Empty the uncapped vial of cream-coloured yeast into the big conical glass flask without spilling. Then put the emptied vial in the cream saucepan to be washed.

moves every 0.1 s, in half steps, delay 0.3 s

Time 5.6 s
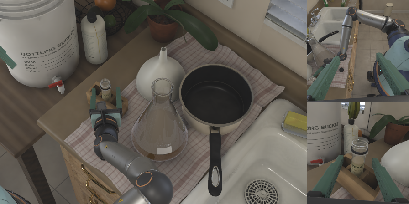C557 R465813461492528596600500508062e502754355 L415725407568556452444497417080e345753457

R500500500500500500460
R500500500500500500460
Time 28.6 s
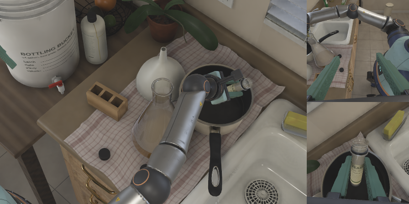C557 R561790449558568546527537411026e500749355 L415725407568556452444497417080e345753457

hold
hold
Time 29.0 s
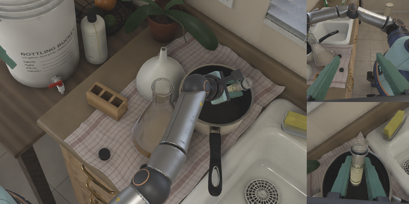C557 R561790449558568546527537411026e500749355 L415725407568556452444497417080e345753457

R505518507501502501500
R511538512
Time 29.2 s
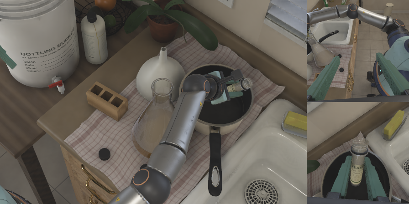C557 R561790449558568546527537411026e500749355 L415725407568556452444497417080e345753457

R511554512501504501500
R509562511501506501500
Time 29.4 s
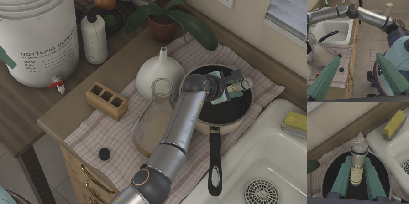C557 R561790449558568546527537411026e500749355 L415725407568556452444497417080e345753457

R508566510
R505564507
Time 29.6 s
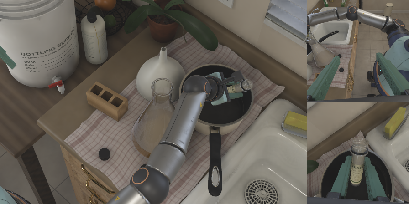C557 R562794451558568546526538411026e499752357 L415725407568556452444497417080e345753457

R502558504
R501548501
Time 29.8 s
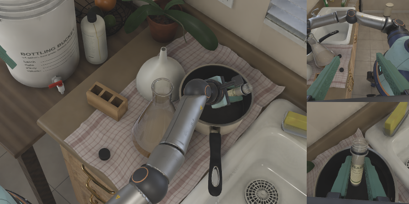C557 R563801452558568545524539411026e499757360 L415725407568556452444497417080e345753457

R500536500
R500528500
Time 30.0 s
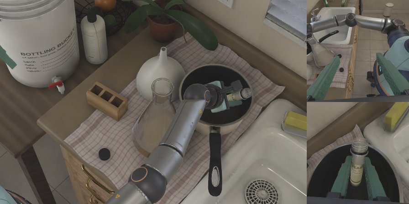C557 R563808453558568545523539411026e498761361 L415725407568556452444497417080e345753457

R501514499
hold
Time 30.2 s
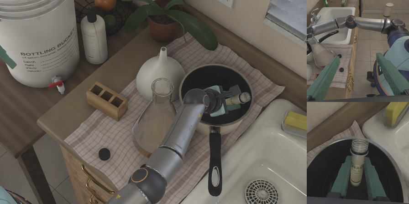C557 R563813453558568545523539411026e498764362 L415725407568556452444497417080e345753457

hold
hold
